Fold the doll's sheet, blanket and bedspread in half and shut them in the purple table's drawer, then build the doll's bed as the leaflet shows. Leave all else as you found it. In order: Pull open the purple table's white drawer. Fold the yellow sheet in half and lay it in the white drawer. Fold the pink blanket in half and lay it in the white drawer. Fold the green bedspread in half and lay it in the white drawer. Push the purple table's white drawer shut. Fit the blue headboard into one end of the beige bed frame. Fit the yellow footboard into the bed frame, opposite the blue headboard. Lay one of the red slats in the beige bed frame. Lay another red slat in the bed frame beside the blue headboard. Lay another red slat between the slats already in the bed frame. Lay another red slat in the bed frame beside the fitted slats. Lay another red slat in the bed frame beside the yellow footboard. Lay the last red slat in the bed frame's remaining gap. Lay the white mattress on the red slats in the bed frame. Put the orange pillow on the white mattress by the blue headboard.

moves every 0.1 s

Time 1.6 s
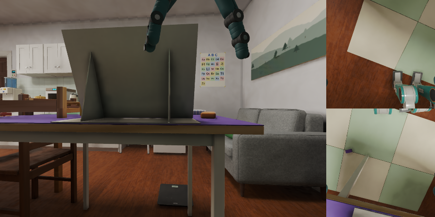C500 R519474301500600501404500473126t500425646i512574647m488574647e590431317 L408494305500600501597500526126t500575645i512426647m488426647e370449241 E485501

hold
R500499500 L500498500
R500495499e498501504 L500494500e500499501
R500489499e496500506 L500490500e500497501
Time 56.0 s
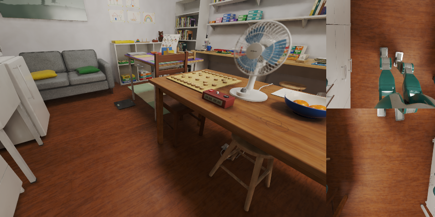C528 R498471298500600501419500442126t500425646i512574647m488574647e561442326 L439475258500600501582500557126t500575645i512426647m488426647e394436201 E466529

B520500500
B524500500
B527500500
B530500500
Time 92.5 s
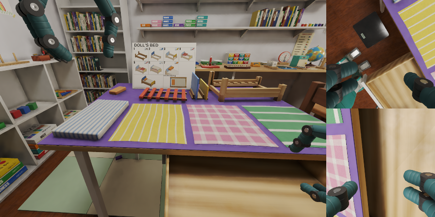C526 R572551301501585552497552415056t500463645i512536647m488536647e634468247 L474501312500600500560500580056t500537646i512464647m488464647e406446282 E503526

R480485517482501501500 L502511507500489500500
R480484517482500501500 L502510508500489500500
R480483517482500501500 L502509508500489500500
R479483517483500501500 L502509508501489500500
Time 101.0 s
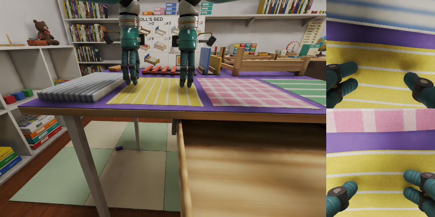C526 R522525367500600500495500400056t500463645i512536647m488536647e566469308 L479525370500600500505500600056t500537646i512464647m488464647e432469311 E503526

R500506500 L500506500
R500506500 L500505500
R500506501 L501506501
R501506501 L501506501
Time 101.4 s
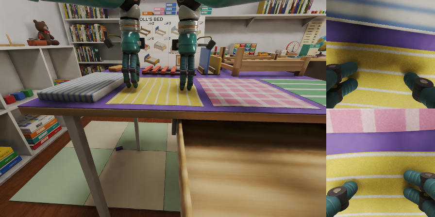C526 R522527367500600500495500400056t500463645i512536647m488536647e566470308 L479528370500600500504500600056t500537646i512464647m488464647e433470311 E503526

R500506500 L500506500
R500506500 L500506500
R500500500 L500499500
hold
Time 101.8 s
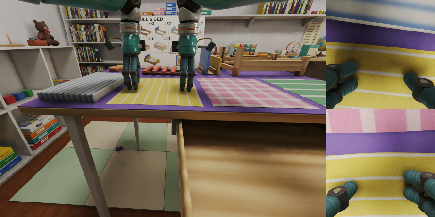C526 R522528367500600500495500400056t500463645i512536647m488536646e566471308 L479528370500600500504500600056t500537646i512464647m488464647e433471311 E503526

hold
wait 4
R500501499 L500502500
R500502500 L500503500
R500503500 L500504500
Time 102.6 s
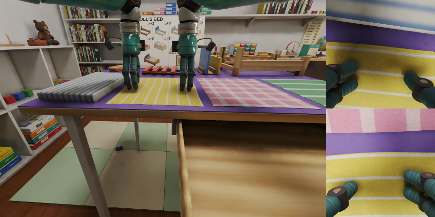C526 R522528367500600500495500400056t500463645i512536647m488536646e566471308 L479529370500600500504500600056t500537646i512464647m488464647e433471311 E503526

L500504500
L500504500
L500504500
R500504500
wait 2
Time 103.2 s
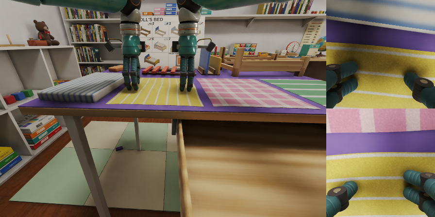C526 R522528367500600500495500400055t500463645i512536646m488535646e566471308 L479530370500600500504500600056t500537646i512464646m488464646e433471311 E503526

R500504500499500500500t500505500i500495500m500496500 Lt500495500i500505501m500505501
L500504500499500500500i500505500
R500503501499500500500m500495500 Lt500495500m500505500
Rt500505500i500495500m500496500 Lt500495500i500505500m500505500
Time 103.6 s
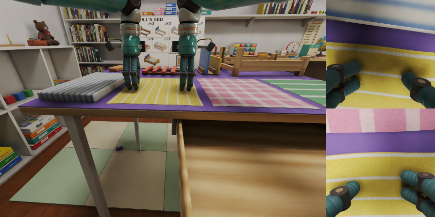C526 R522528368500600499495499400048t500466645i512532646m488532646e565471308 L479529370500600499504501600049t500534646i512468646m488468647e433471311 E503526

R500504500i500495500m500496500 Lt500495500i500505500m500505500
Rt500504500i500495500m500496500 Lt500495500i500505500m500505500
Rt500505500i500495500m500496500 Lt500495500i500505500m500505500
Ri500495500m500496500 L499504500499500500500t500494500i500505500m500505500
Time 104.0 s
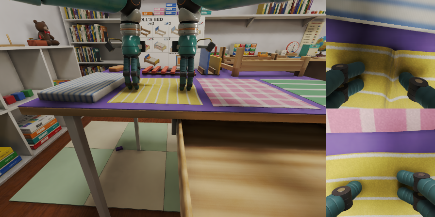C526 R522528368500600499495499400041t500469645i512527646m488527646e565471308 L479529370500600500504500600040t500531646i512474646m488473646e433471311 E503526

Ri500495500m500496500 Li500505500m500505500
Rt500505500i500495500m500496500 Lt500494500i500505500m500505500
Ri500496500m500496500 Lt500494499i500505500m500505500
Ri500496500m500496500 Lt500494499i500505500m500505500
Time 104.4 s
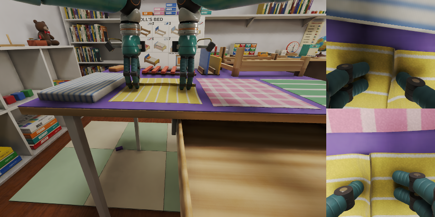C526 R522528368500600499495499400035t500471645i512522646m488523646e565471308 L479529370500600500504500600031t500527646i512479646m488478646e433471311 E503526

Rt500505500i500496500m500496500 Lt500494499i500505500m500505500
Ri500496500m500496500 Lt500495500i500505500m500504500
Rt500505500i500496500m500496500 Lt500496500i500504500m500504500
Rt500505500i500496500m500496500 Lt500496500i500504500m500504500
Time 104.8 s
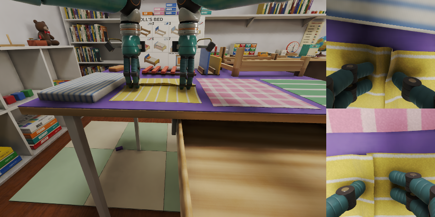C526 R522528368500600499495499400028t500473646i512518646m488519646e565471308 L479529370500600500504500600022t500522645i512484646m488483646e433471311 E503526

Rt500505500i500496500m500496500 L500505499t500495500i500504500m500504500
Rt500505500i500496501m500496501 Li500504500m500504500
Rt500506499i500496500m500496500 L499504499t500495500i500504500m500504500
R500504499t500506500i500495500m500496500 Lt500495500i500504500m500504500
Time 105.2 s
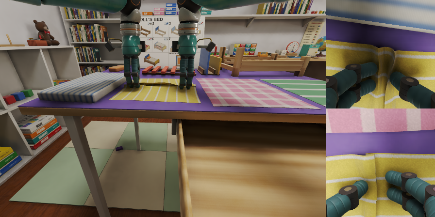C526 R522528368500600499495499400021t500476646i512514647m488515647e565471308 L479529370500600500504500600015t500520646i512488646m488487646e433471311 E503526

Rt500506500i500495500m500495500 Lt500495500i500504500m500504500
Rt500505500i500495500m500495500 L499505499t500495500i500504500m500504500
Rt500505500i500495500m500495500 Lt500495500i500504500m500504500
Rt500506500i500494500m500495500 Lt500494500i500504500m500504500
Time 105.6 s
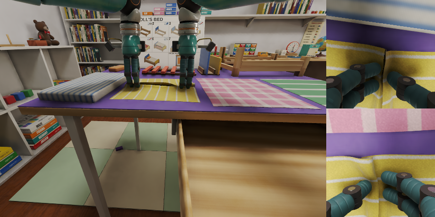C526 R522528368500600499495499400011t500481646i512508647m488509647e565471308 L479529370500600500504500600006t500516646i512493646m488492646e433471311 E503526

Rt500506500i500495500m500495500 Li500505500m500504500
Rt500506500i500494500m500495500 Lt500494499i500505500m500504500
Rt500506500i500494500m500495500 Lt500494499i500505500m500505500
Rt500507500m500495500 Lt500494499i500505500m500505500
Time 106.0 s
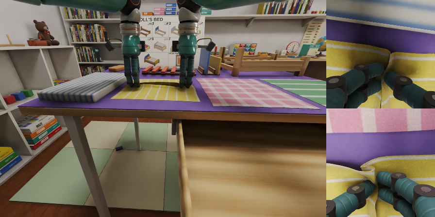C526 R522528368500600499495499400001t500485646i512503647m488504647e565471308 L479529370500600500504500600000t500513646i512496647m488495647e433471311 E503526

Rt500507499 Lt500498499i500501499m500501499
Rt500508499m500496500 Lt500489495i500508496m500507496
Rt500508499i500498499 Lt500478489i500516492m500515492
Rt500504498i500497498m500497499 Lt500471484i500522488m500521489
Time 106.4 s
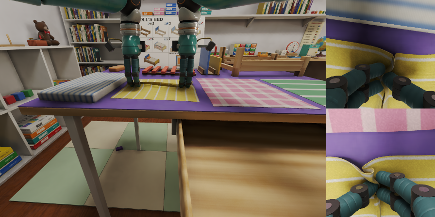C526 R522528368500600499495499400000t500488647i512503648m488502648e565471308 L479529370500600499504501600000t500510645i512498646m488498646e433471311 E503526

Rt500514494i500489495m500490495
Rt500523487i500482490m500482490
Rt500530482i500477486m500478486
Rm500478487
Ri500478487m500480488
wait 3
R501503500 L498503500
R501501500 L498501500
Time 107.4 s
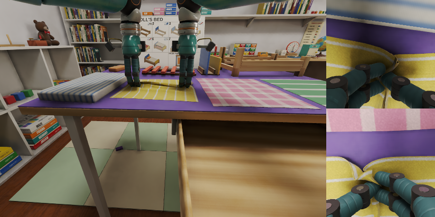C526 R521528368499600499495499400000t500490646i512501647m488499646e565471308 L480529370500600499504501600000t500510645i512498646m488498646e433471311 E503526

R501497500 L498497500
R501492500 L499492500
R501486500t500527484 L499486500
R501483500 L499482500
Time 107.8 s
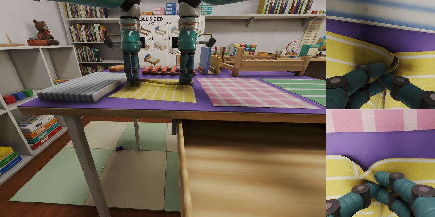C526 R521524367500600498495498400000t500491645i512501647m488499646e565469308 L479526370500600499504501600000t500509645i512498646m488498646e433470311 E503526

R501482500 L499480500
R501482500 L499481500
R501481500 L499481501
R501481500 L499481500
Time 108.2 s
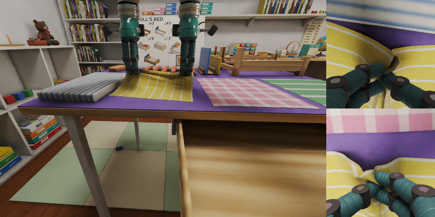C526 R522516367500600499496499400000t500491646i512501647m488499645e565465308 L479518370500600499504501600000t500509645i512498646m488498646e433465312 E503526

R502482500 L499481500
R501482500 L499480500
R501482500 L498480500
R501481500 L498481500m500519489
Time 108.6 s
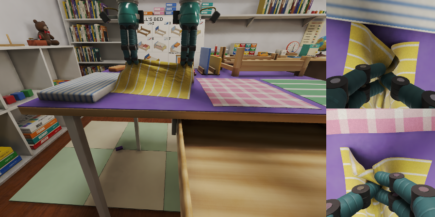C526 R522508367500600498496498400000t500491646i512501647m488499645e565461308 L479509370500600499504501600000t500509645i512498646m488498646e433461312 E503526

R501481501 L499481501
R502482500 L499481501
R501482500 L499480500
R501482500 L498481500
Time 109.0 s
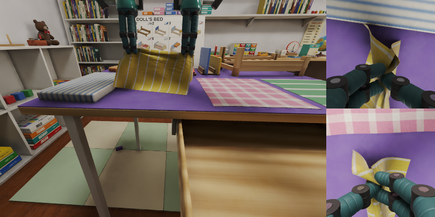C526 R522500367500600499496499400000t500491646i512501647m488499645e563457308 L479501370500600499504501600000t500509645i512498646m488498646e435457312 E503526

R501482500 L498481500
R502482500 L498481500
R502485500 L498483501
R502488500 L499487501
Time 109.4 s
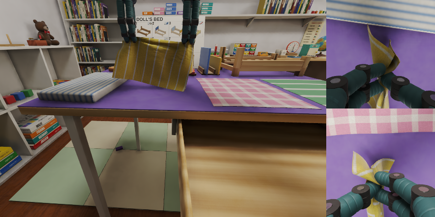C526 R522493367500600499496499400000t500491646i512501647m488499645e562453308 L479493370500600499504501600000t500509645i512498646m488498646e436452312 E503526

R501492501 L499492500
R501495501 L498494500
R502498500
hold
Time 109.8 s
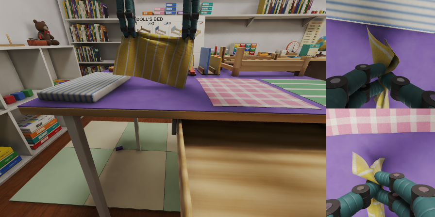C526 R522490367500600499496498400000t500491646i512501647m488499645e561451307 L479490370500600499504501600000t500509645i512498646m488498646e436451312 E503526

hold
hold
hold
hold
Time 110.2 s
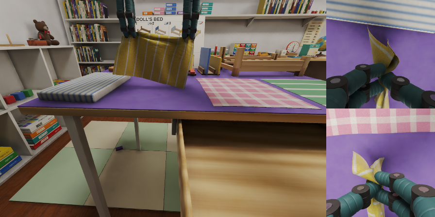C526 R522490367500600498496498400000t500491646i512501647m488499645e561451307 L479490370500600499504501600000t500509645i512498646m488498646e436451312 E503526

hold
hold
hold
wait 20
R501499498 L498500499
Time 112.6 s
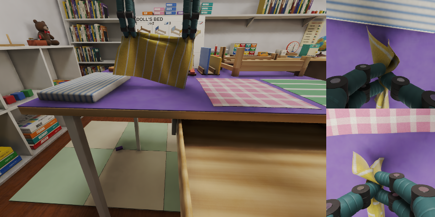C526 R522490367500600498496498400000t500491646i512501647m488499645e561451307 L479490370500600499504501600000t500509645i512498646m488498646e437451312 E503526

R501498496 L498500496
R501496492 L498500492
R501494489e514496499 L499499488
R500491485 L498499483e480495495
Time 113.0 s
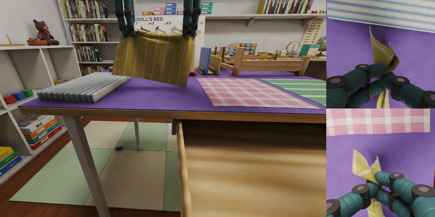C526 R522488363500600499496499400000t500491646i512501647m488499645e565450307 L479490365500600499504501600000t500509645i512498646m488498646e433451311 E503526

R500489481 L498499479e479490495
R499490478501500500500e521492497 L498499477500500500500e479490495
R499491477e521487496 L499499476e480494494
R499492478e518485495 L499499477
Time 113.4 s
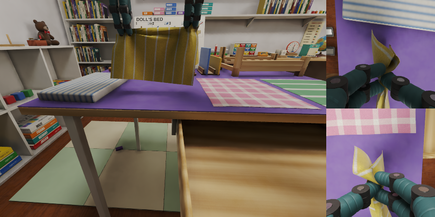C526 R521484354500600500496500400000t500491646i512501647m488499645e573447306 L479490356500600500504500600000t500509645i512498646m488498646e424448309 E503526

R499494480e514487496 L499500479
R498496482e512489496 L500501481500500500500
R499498484e510494497 L499501483
R499497486e508496498 L500499487
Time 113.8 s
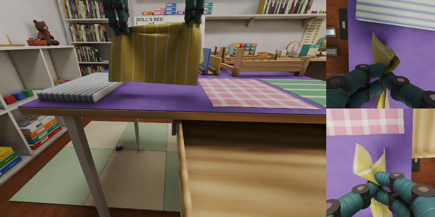C526 R521483347500600500496500400000t500491645i512501647m488498645e578443304 L479490348500600500504500600000t500509645i512498646m488498646e419448307 E503526

R499501488e506500499 L500501489
R499502491e504501499 L500502493
R499505493e504501499 L500506495
R499511495 L500513496
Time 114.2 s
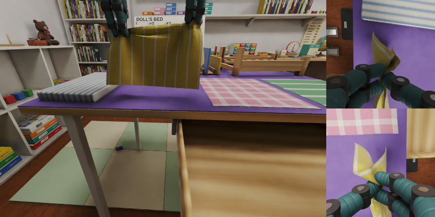C526 R521484343500600500496500400000t500491645i512501647m488498645e581442304 L479491345500600500504500600000t500509645i512498646m488498646e417448306 E503526

R499516496 L499520497
R499519497 L499523499
R500521499 L500522500
R500520502 L501520502
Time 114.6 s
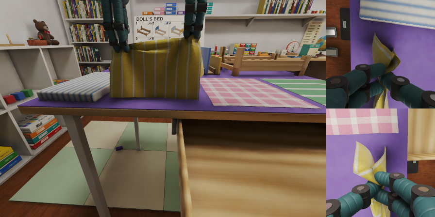C526 R520492342500600499496499400000t500491645i512501647m488498645e582446304 L479500345500600500504500600000t500509645i512498646m488498646e415453306 E503526

R501520505 L500518505
R501519509 L500517507
R501519510 L500515508
R500517510 L500514509
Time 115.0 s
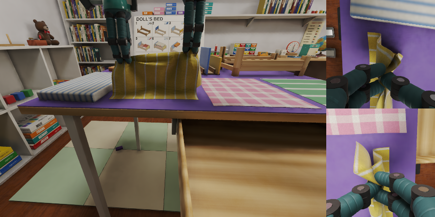C526 R520500346500600499496499400000t500491645i512501647m488498645e582451305 L479507348500600500504500600000t500509645i512498646m488498646e416456307 E503526

R501517511 L501514508
R501517511 L501513508
R501516512 L500512509
R500515513501500500500 L500512509
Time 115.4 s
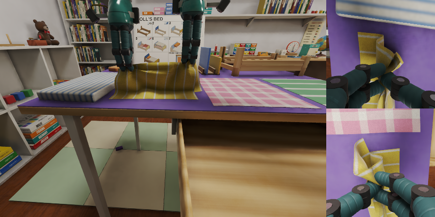C526 R521506350500600499496499400000t500491645i512501647m488498645e580455306 L479512351500600500504500600000t500509645i512498646m488499646e418459308 E503526

R501515514 L500512508
R501515514 L500511509
R501514514 L500510509
R501514514 L501510509
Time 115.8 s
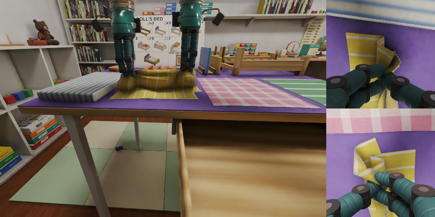C526 R521513357500600500496500400000t500491645i512501647m488498645e576458307 L479518355500600500504500600000t500509645i512498646m488499646e420461309 E503526

R501514514 L501510509
R502514514 L500510510
R501513514 L500510510
R501513515 L500510509
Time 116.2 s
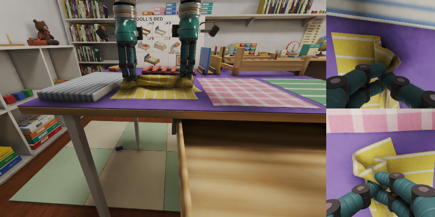C526 R521519363500600499496499400000t500491645i512501647m488498645e571462308 L479522359500600500504500600000t500509645i512498646m488498646e423464310 E503526

R501513515 L500509509
R501511514 L500507509
R502509513 L500506508
R502508510 L500505507
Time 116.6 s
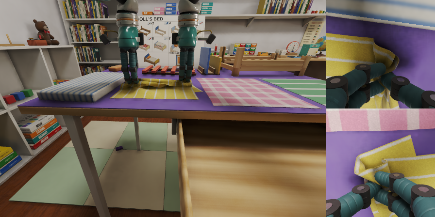C526 R521523369500600500496499400000t500491645i512501647m488498645e564464308 L480525363500600500505500600000t500509645i512498646m488498646e426465310 E503526

R501506508500500499500 L500504505
R501504505 L499503503
R501502503 L499502502
hold
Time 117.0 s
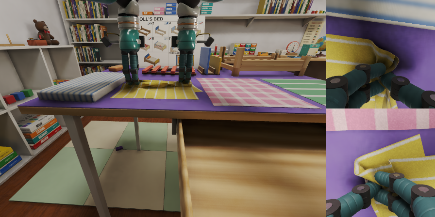C526 R521525371500600499496499400000t500491645i512501647m488498645e560465308 L480526364500600500504500600000t500509645i512498646m488498646e428466311 E503526

hold
R501500501
hold
hold
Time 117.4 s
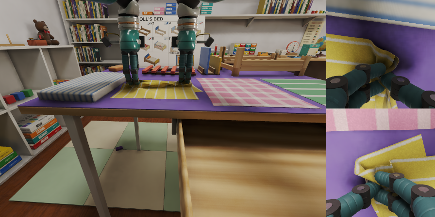C526 R521525371500600499496499400000t500491645i512501647m488498645e560465308 L480526364500600500504500600000t500509645i512498646m488498646e428466311 E503526

R501500500i500479488m500482490 Lt500475486i500520489m500518490
Rt500518490i500489493m500492494 Lt500484491i500511493m500509494
Rt500500497i500508498m500510499 Lt500501498i500493499m500492499
Rt500487500i500518500m500523501 Lt500514501i500481501m500480501
Rt500483501i500522501m500525502 Lt500517501i500479500m500478501
Rt500483502i500519501m500520502 Lt500516502i500482501
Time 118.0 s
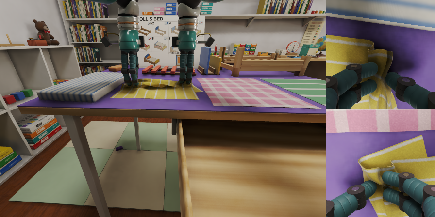C526 R522525371500600499496500400015t500482645i512514646m488515646e560465308 L479526364500600500504500600017t500518645i512485646m488484646e428466311 E503526

Rt500493501i500510501m500509501 L500499500t500507500i500492500m500492500
Ri500503500m500502500 Lt500501500m500498500
Rt500501500
hold
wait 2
